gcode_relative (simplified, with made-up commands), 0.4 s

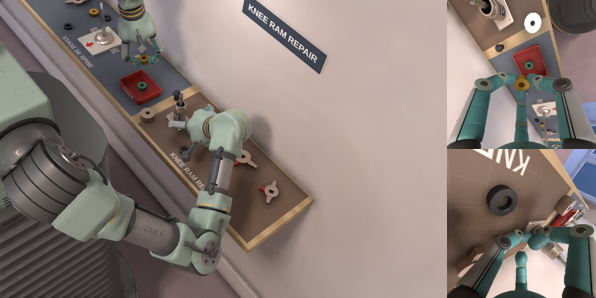R 481 -42 830, 9 68 -72, 8 72 69, 17, tips 0 11 140, 16 10 109, -16 9 109. L 463 133 953, 17 -4 -98, -98 -8 -17, 21, tips 0 19 146, 16 -9 145, -15 -9 146. Base. Camera -84 -648 1814, 48 40 -79, 75 -65 12

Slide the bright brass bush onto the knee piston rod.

T1 G91 G1 X0.0 Y-0.4 Z0.0 A0.0 B0.0 C0.0 S33.3
T2 G91 G1 X11.6 Y-92.6 Z10.7 A2.2 B7.1 C0.2 S5.6
T2 M100 (index) -0.2 0.8 -1.1
T2 M100 (middle) 0.0 0.9 -0.8
